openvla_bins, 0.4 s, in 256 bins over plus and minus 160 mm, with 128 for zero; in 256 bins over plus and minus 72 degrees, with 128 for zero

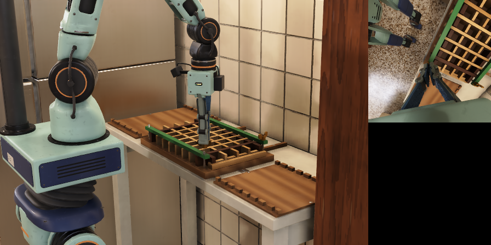R 53 37 1542, 2 96 29, 29 -28 91, 3. Base. Camera 590, -3 -96 -29

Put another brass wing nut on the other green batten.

127 133 130 128 129 127 3 128 128 128
